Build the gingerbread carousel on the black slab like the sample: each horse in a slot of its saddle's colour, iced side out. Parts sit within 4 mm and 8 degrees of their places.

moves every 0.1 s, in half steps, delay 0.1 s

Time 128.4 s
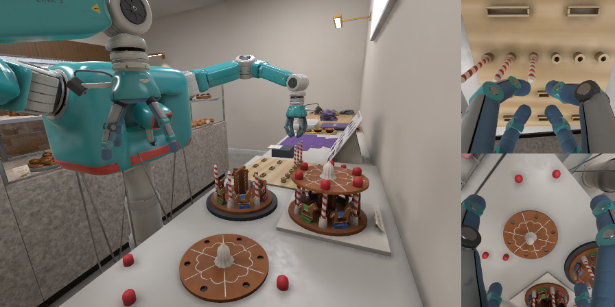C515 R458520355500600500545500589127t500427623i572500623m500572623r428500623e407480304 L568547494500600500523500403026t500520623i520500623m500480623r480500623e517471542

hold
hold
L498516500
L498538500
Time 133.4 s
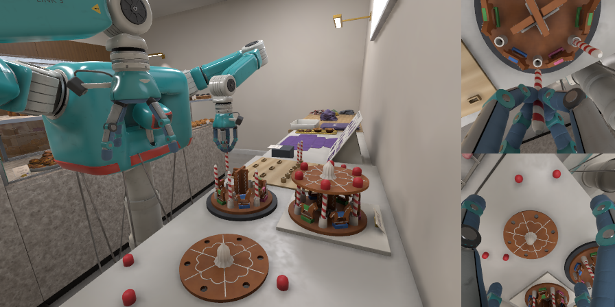C515 R458520355500600500545500589127t500427623i572500623m500572623r428500623e407480304 L494547445501600499481499402004t500509623i509500623m500491623r491500623e525464504

L500502502
L500514502
L498528502e503514487
L498538500
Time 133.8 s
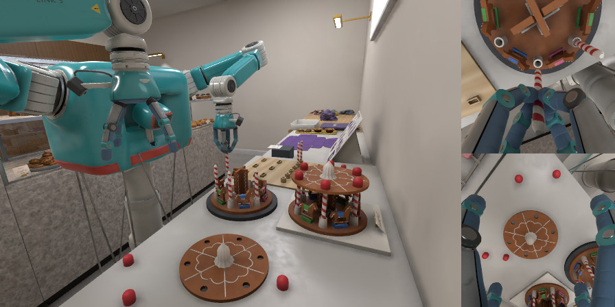C515 R458520355500600500545500589127t500427623i572500623m500572623r428500623e407480304 L494548445501600499481499402004t500509623i509500623m500491623r491500623e526465504

L498538500
L500530502
L500522502
L498514500
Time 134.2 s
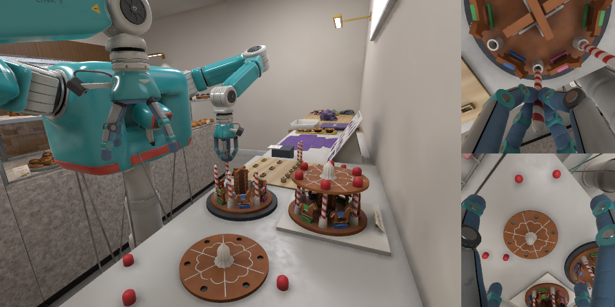C515 R458520355500600500545500589127t500427623i572500623m500572623r428500623e407480304 L494556445501600499481499402004t500509623i509500623m500491623r491500623e527469501

L498510500
L498508500
L498506500
L498502500
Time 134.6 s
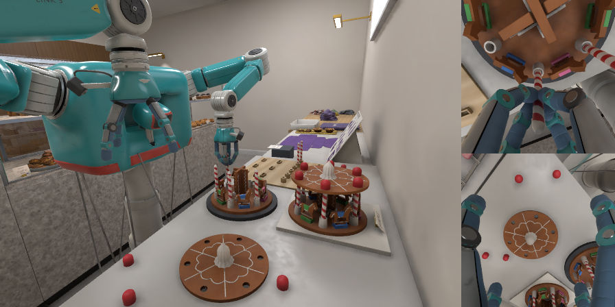C515 R458520355500600500545500589127t500427623i572500623m500572623r428500623e407480304 L494559445501600499481499402004t500509623i509500623m500491623r491500623e528472500

hold
hold
hold
hold
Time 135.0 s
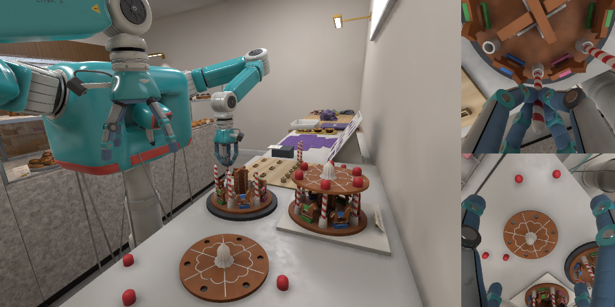C515 R458520355500600500545500589127t500427623i572500623m500572623r428500623e407480304 L494560445501600499481499402004t500509623i509500623m500491623r491500623e528472500

L500506500
L500512500
L498514500
L498510500
hold
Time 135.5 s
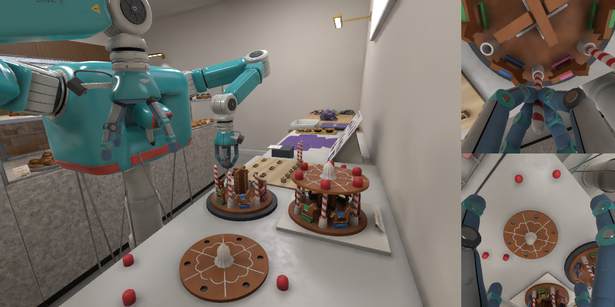C515 R458520355500600500545500589127t500427623i572500623m500572623r428500623e407480304 L494562445501600499481499402004t500509623i509500623m500491623r491500623e528474499

L498500502
hold
hold
L498500500t500489494i485501491m500515491r514501492
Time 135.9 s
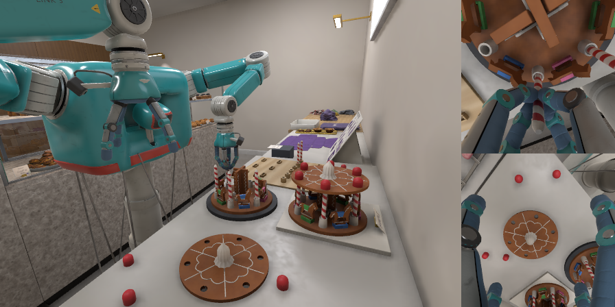C515 R458520355500600500545500589127t500427623i572500623m500572623r428500623e407480304 L494563445501600499481499402004t500509623i509500623m500491623r491500623e528475499

Lt500496498i495500497m500505497r505500497
L500500500t500501500i501500500m500499500r499500500
Lt500502500i502500500m500498500r498500500
Lt500503500i503500500m500497500r497500500
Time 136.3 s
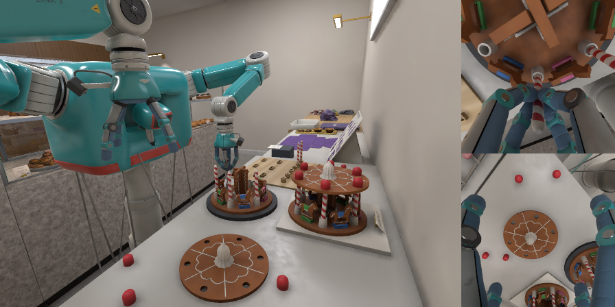C515 R458520355500600500545500589127t500427623i572500623m500572623r428500623e407480304 L494564445501600499481499402006t500510623i510500623m500490624r490500623e528475499

Lt500504500i504500500m500496500r496500500
Lt500509500i509500500m500491500r491500500
L498494500t500507500r493500500
L498480500i506500500
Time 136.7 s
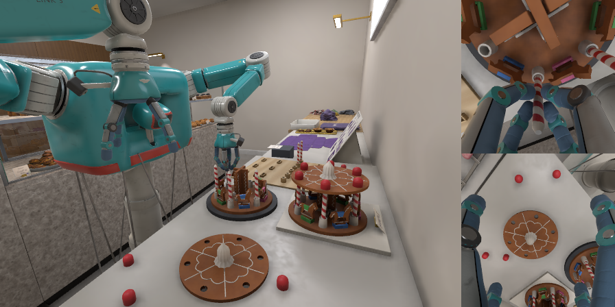C515 R458520355500600500545500589127t500427623i572500623m500572623r428500623e407480304 L494564445501600499481499402015t500515623i514500623m500486624r486500623e528475499

L498462502m500497500
L498440502i501500500e488454513
L505428505
L536440525500498500500
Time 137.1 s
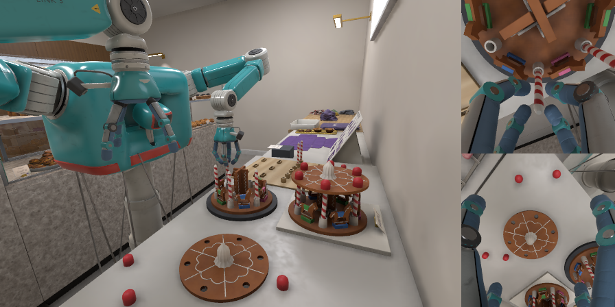C515 R458520355500600500545500589127t500427623i572500623m500572623r428500623e407480304 L494557446501600499481499402026t500519623i520500623m500480624r481500623e527469501

L566460552500496502500
L585478566500492502500
L589488567500486500500
L589494567502484500500e475502587
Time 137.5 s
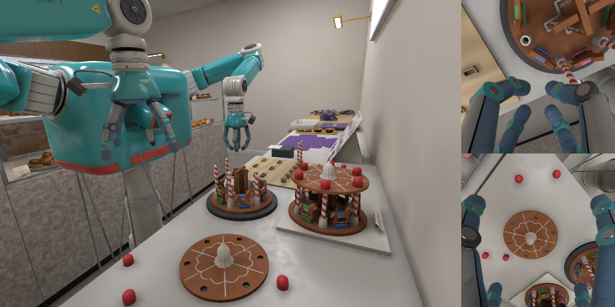C515 R458520355500600500545500590127t500427623i572500623m500572623r428500623e407480304 L506547454500600499484499401026t500519623i520500623m500480624r481500623e524464519

L589496567502484500500e473500577
L589494567500484500500e473504567
L589494567500484500500e475508556
L589496567500484500500e477508548
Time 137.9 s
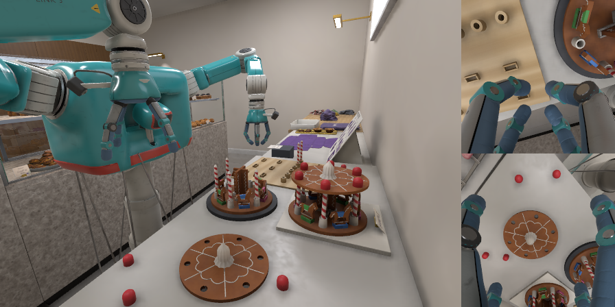C515 R458520355500600500545500589127t500427623i572500623m500572623r428500623e407480304 L526546469500600499496499400026t500519623i520500623m500480624r481500623e518465536

L589496567502484500500e483508534
L589494567502484500500e487508525
L589494567500484500500e491508518
L589496567500484500500
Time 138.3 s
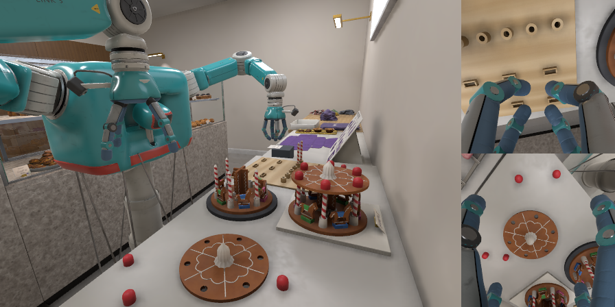C515 R458520355500600500545500589127t500427623i572500623m500572623r428500623e407480304 L545546483500600500508500400026t500519623i520500623m500480624r481500623e514467544

L591496567502484500500
L589496567502486500500
L584498562500488498500
L565506550500492498500
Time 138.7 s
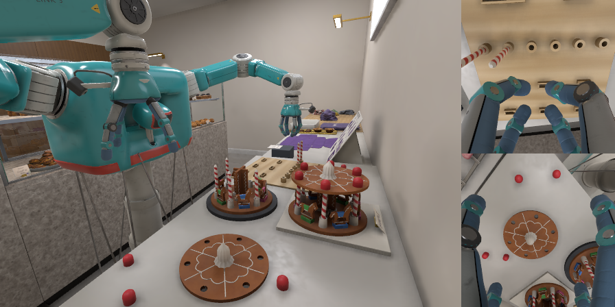C515 R458520355500600500545500589127t500427623i572500623m500572623r428500623e407480304 L565545498499600500519500402026t500519623i520500623m500480624r481500623e515469545

L544510534
L522506516
hold
L498498500
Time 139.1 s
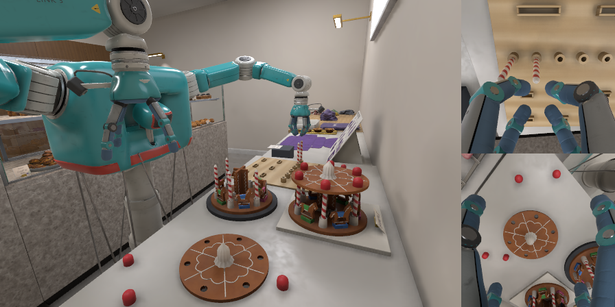C515 R458520355500600500545500589127t500427623i572500623m500572623r428500623e407480304 L576547506499600500523500403026t500519623i520500623m500480624r481500623e517473543

hold
L498500500
L498516500
L496536501
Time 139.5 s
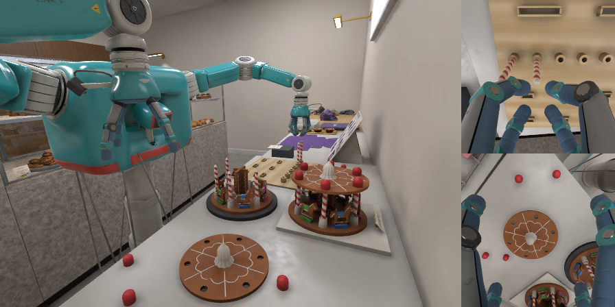C515 R458520355500600500545500589127t500427623i572500623m500572623r428500623e407480304 L576547506500600500523500403026t500519623i520500623m500480624r481500623e517473543

L496554503500500498500
L498562502e509520492
L498556502
L498544500500500498500
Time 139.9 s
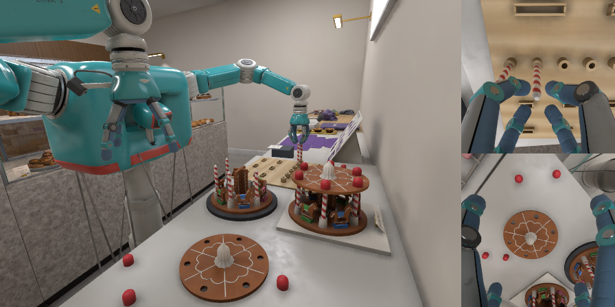C515 R458520355500600500545500589127t500427623i572500623m500572623r428500623e407480304 L575558506500600500523500403026t500519623i520500623m500480624r481500623e518476542

L498534500
L498524500
L498512500
hold
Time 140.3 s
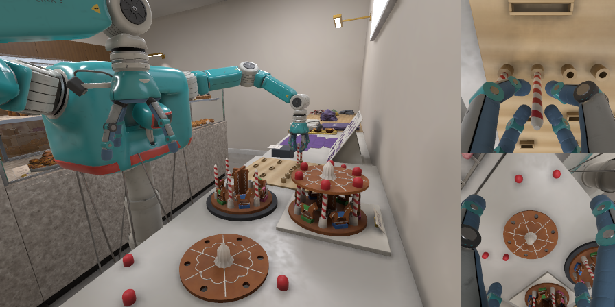C515 R458520355500600500545500589127t500427623i572500623m500572623r428500623e407480304 L575567506501600500523500403026t500519623i520500623m500480624r481500623e520480541

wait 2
Lt500495500i494500500m500506500r504500501
hold
Lt500495500m500506500r505500500
Lt500494499i494500499m500506499r506500499
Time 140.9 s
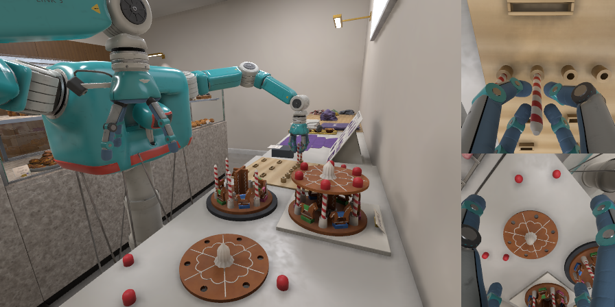C515 R458520355500600500545500589127t500427623i572500623m500572623r428500623e407480304 L575567506501600500523499403019t500516623i517500624m500483624r483500624e520480541

Lt500495500i494500500m500506500r507500500
Lt500495500m500506500r506500500
Lt500496500i495500500m500506500r506500500
Lt500500499i498500499m500501499r507500499
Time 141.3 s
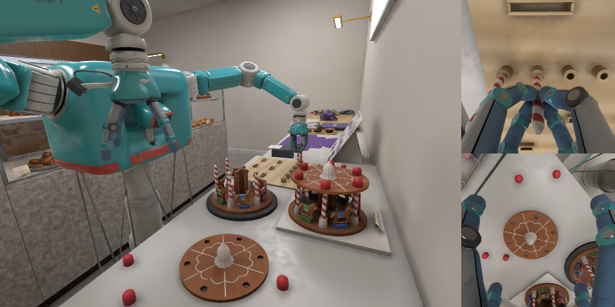C515 R458520355500600500545500589127t500427623i572500623m500572623r428500623e407480304 L575567506501600500523499403008t500510623i511500624m500489624r489500624e520480541

Lt500496498i493500497m500507496r507500497
Lt500491495i486500492m500514492r513500492
Lt500486492i479500487m500521487r519500487
Li479500486m500521487r520500486
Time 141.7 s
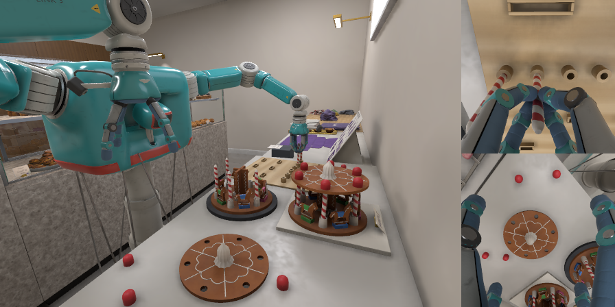C515 R458520355500600500545500589127t500427623i572500623m500572623r428500623e407480304 L575567506501600500523499403006t500509623i510500624m500490624r491500624e520480541

L498488500i480500487m500520487r519500487
L500474500
L500456498
L494442493
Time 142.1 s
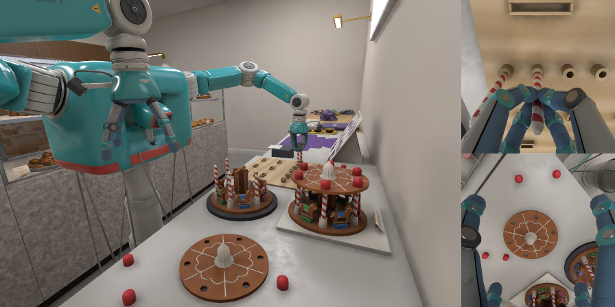C515 R458520355500600500545500589127t500427623i572500623m500572623r428500623e407480304 L575565506501600500523499403004t500509623i509500623m500491623r492500623e519479541

L483438477500496500500
L466440452500490500500
L453452430500484500500
L447468419500480500500e504472479
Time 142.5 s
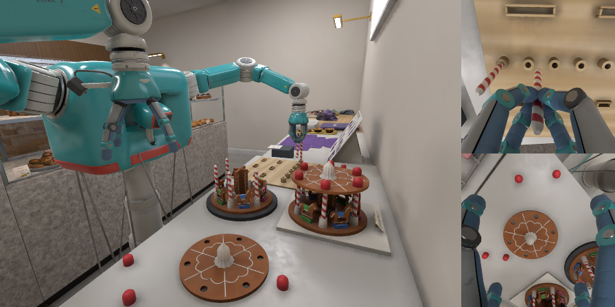C515 R458520355500600500545500589127t500427623i572500623m500572623r428500623e407480304 L572553501501600500526499403004t500509623i509500623m500491623r492500623e517474543

L442480414500478502500
L442484414500476502500
L442484414500476500500
L442486414500476500500
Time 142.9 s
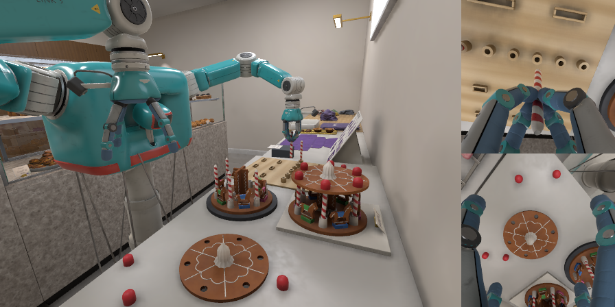C515 R458520355500600500545500590127t500427623i572500623m500572623r428500623e407480304 L560548482501600500541499409004t500509623i509500623m500491623r492500623e519469537

L442486414498476500500
L442486414498476502500
L443484414498476502500e515482436
L443486414500476500500
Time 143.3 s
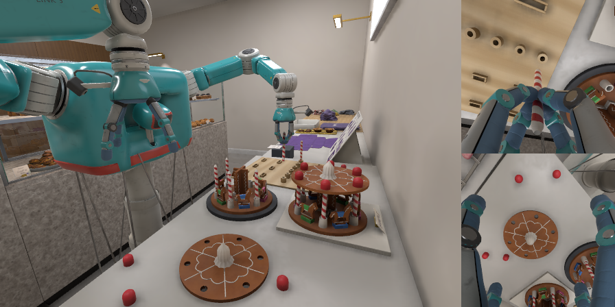C515 R458520355500600500545500589127t500427623i572500623m500572623r428500623e407480304 L548546464501600499556499417004t500509623i509500623m500491623r492500623e522466528

L442486414500476500500
L442486414500476500500
L444488416500478500500
L444492416498482500500
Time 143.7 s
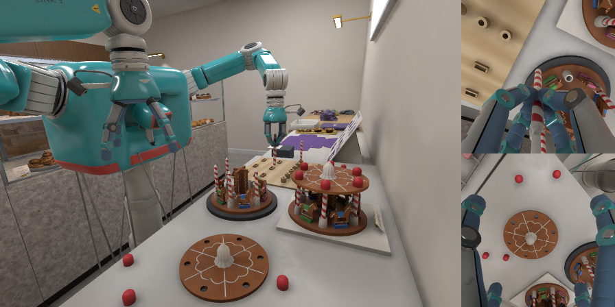C515 R458520355500600500545500589127t500427623i572500623m500572623r428500623e407480304 L536543445501600500570499428004t500509623i509500623m500491623r492500623e525463512

L453504432498488500500
L471518457m501519488
L486520480
L493510495
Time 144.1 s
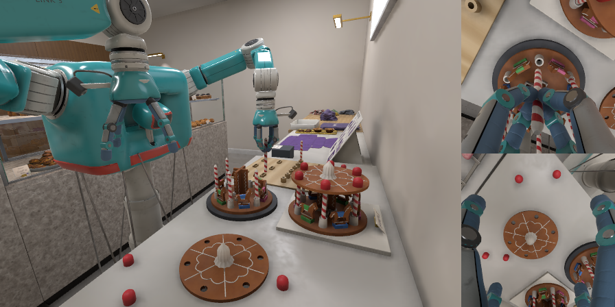C515 R458520355500600500545500589127t500427623i572500623m500572623r428500623e407480304 L526545430501600499576499435004t500509623i509500623m500491623r492500623e525463498

hold
L498496500m501519488
Lm501519488
L500506502m501519488
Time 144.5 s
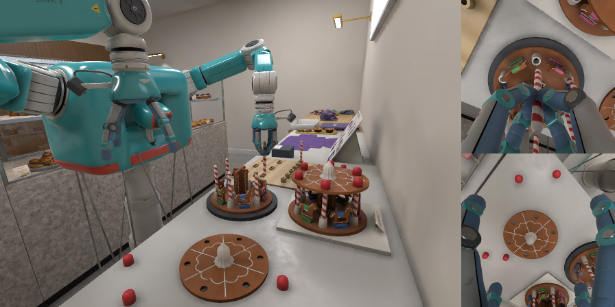C515 R458520355500600500545500590127t500427623i572500623m500572623r428500623e407480304 L526546430501600499576499435004t500509623i509500623m500491623r492500623e525464497

L501522506m501519488e501506494
L501534506m501519488
L501538504i480501487m502519488
L498536502m502519488
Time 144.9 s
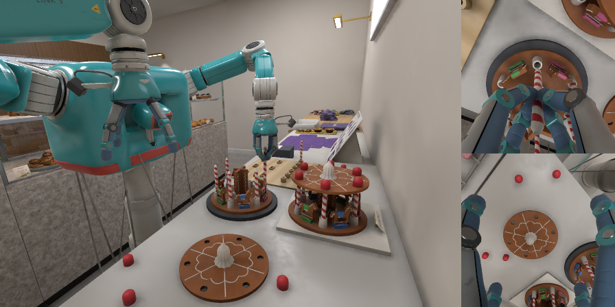C515 R458520355500600500545500590127t500427623i572500623m500572623r428500623e407480304 L526552430501600499576499435004t500509623i509500623m500491623r492500623e526466496

L498528502m502519488
L498516500m502519488
L498510500m502519488
L498508500m502519488
